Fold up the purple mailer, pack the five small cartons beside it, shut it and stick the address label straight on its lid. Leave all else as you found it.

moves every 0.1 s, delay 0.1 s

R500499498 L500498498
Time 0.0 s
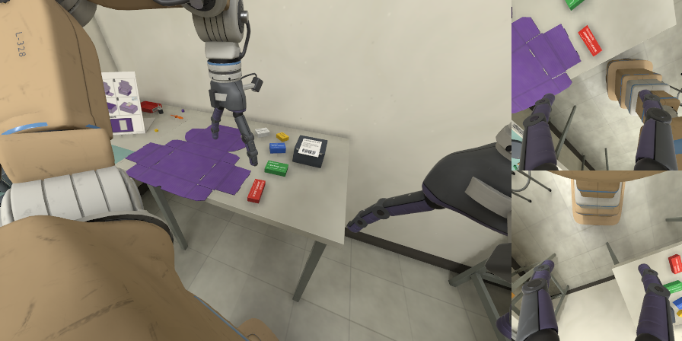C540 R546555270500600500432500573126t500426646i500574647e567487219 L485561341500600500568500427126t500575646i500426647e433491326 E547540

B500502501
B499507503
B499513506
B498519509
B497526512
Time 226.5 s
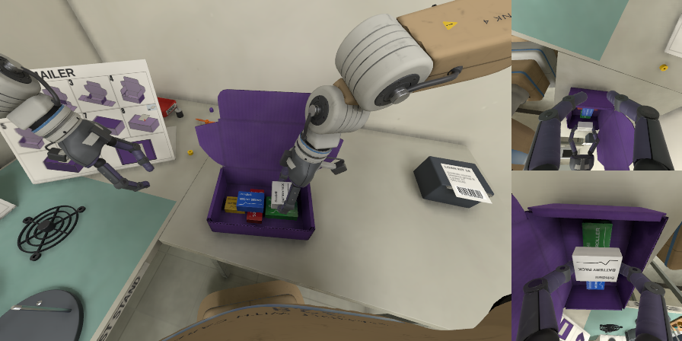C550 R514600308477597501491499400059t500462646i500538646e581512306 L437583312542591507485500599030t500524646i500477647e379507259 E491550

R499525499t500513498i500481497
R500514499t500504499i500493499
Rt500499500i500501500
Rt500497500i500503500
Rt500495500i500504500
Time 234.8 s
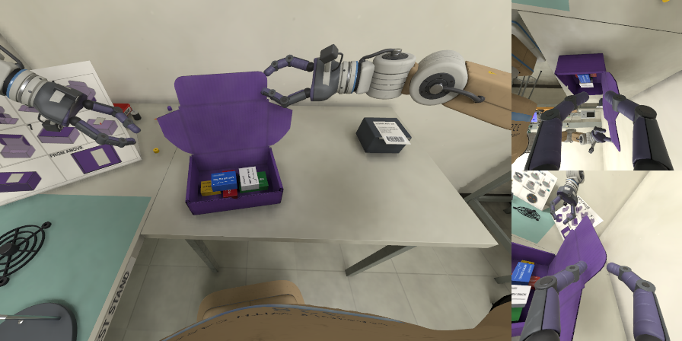C551 R504551355405518527513446583029t500477646i500523646e613540297 L426570333570571510485500599023t500520646i500480646e379513264 E491550

hold
hold
hold
hold
R500499499505500499500t500503499i500498499
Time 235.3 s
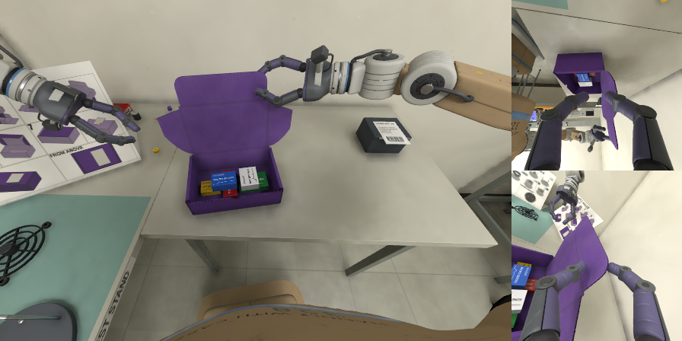C550 R503551355405517527514445583029t500477646i500523646e613540297 L426570333570571511484500599023t500520646i500480646e379514264 E491550

R500499498511498497500t500507498i500492498
R501499494520496494500t500505500i500496501
R502499489528495492500t500504501i500497501
R503501486532494490500t500502501i500497501
R502502485533494490500t500501499i500497499e505495496
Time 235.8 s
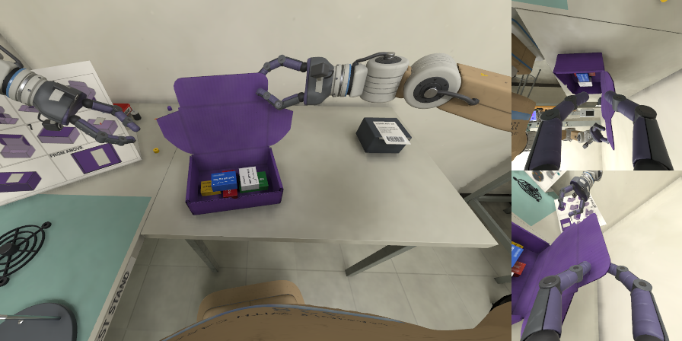C550 R504551351405518528501417555018t500484646i500518647e615539296 L426570333570571511484500599023t500520646i500480646e379514264 E491550

R502503487533494490500t500505497i500490496e504495497
R502506488533494490500t500512495i500481492e502498498
R502508489532494490500i500482493
R502510490532494490500t500511496i500480492
R502513492533494490500t500512495i500478491
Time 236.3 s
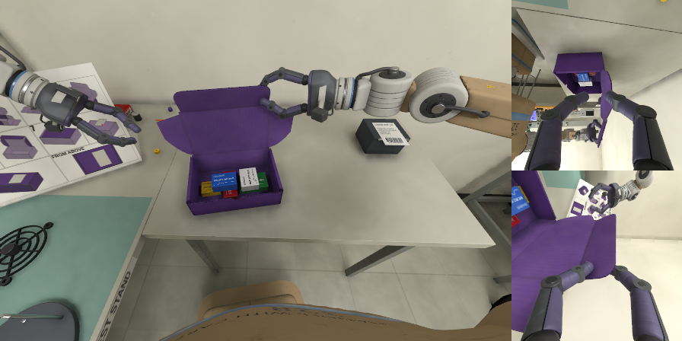C550 R504555346405517528481402496012t500489644i500517646e618539294 L426571333570571511484500599023t500520646i500480646e379514264 E491550

R502513494533494490500
R502514496534494489500i500478491
R502515497533494490500
R502515498533494490500e498500502
R501515500533495490500t500509496i500481492e497500503
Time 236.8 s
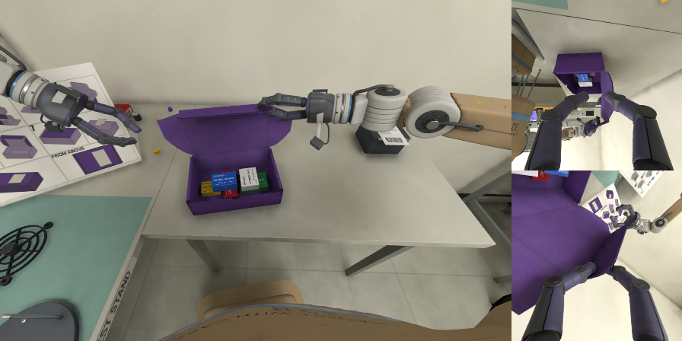C550 R505561343405517527471423443006t500491644i500514645e618541293 L426571333570571511484500599023t500520646i500480646e379514264 E491550

R501514502533495490500t500510496
R501511503527496491500t500507497i500486495
R501501501497501500500t500503499i500495499
R501490497465507510500t500499500i500501500
R501485497454508513500t500497500i500503500
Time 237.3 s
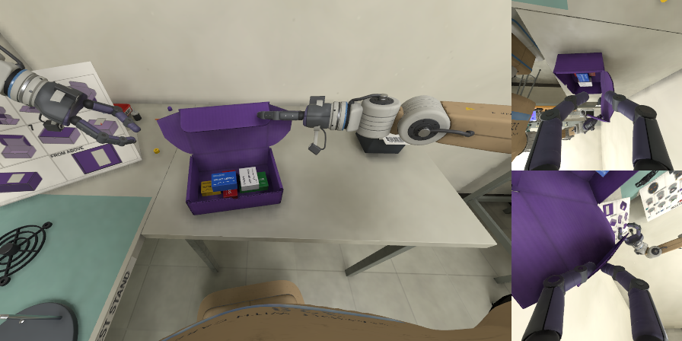C550 R505564344405517528468435431007t500490644i500514646e618541293 L426570333570571511484500599023t500520646i500480646e379514264 E491550

R501483499456508512500t500500499i500500499
R500483501461507511500t500498500i500501500e498494502
R499485502465507510500t500493501i500505500e497494503
R499487503469506509500t500489502i500510501e497496503
R501489504475504508500t500489502
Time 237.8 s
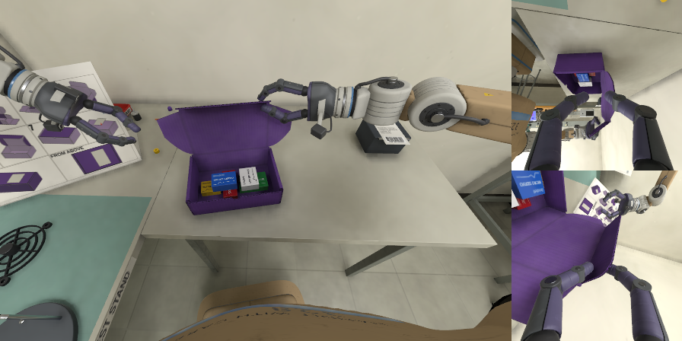C550 R505557345406518528480402496020t500483645i500520646e618539293 L426570333570571511484500599023t500520646i500480646e379514264 E491550

R508493502493496502500i500504501
R515496498510489495500
R519497497518486492500t500498500
R519496497520485492500
R519496498520485492500
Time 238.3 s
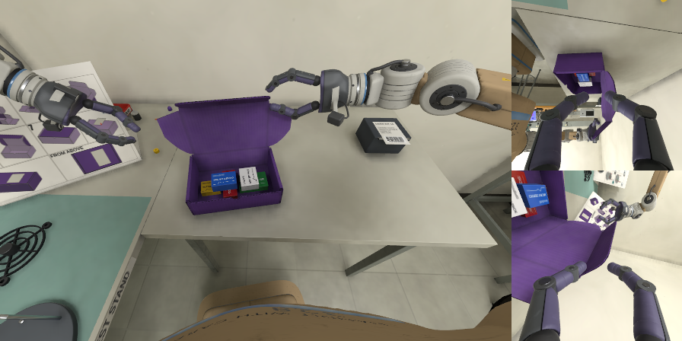C550 R512555344403522514476405481032t500475646i500524647e620536292 L426570333570571511484500599023t500520646i500480646e379514264 E491550

R519497498520485492500
R517498498520485492500
R516500499520485492500i500501500
R515503501519485492500
R514506502520485492500
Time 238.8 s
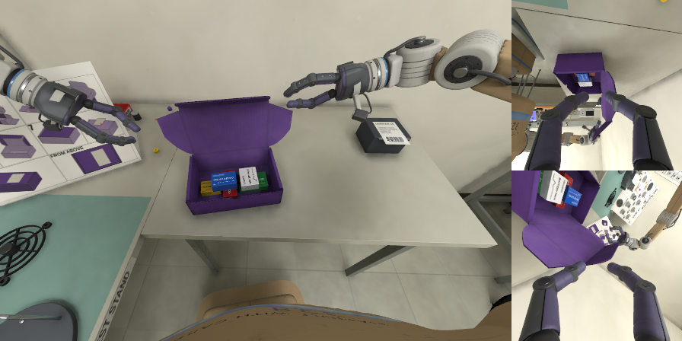C550 R521555344406533498474423441033t500475646i500524647e618529292 L426570333570571511484500599023t500520646i500480646e379514264 E491550

R513508503520485491500
R512509504520485491500
R512510504520485491500
R511510504520485492500
R511510504520486492500
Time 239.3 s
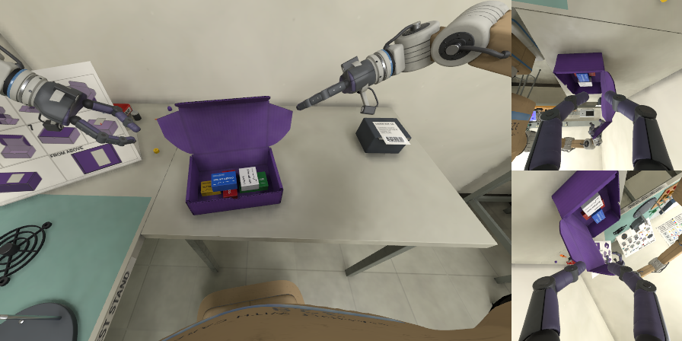C550 R528561346413548488484451414033t500475646i500525647e613522295 L426570333570571511484500599023t500520646i500480646e379514264 E491550

R512511503520486492500
R512511503520486491500
R511510503520485491500
R511510503520485492500
R511510503518487492500
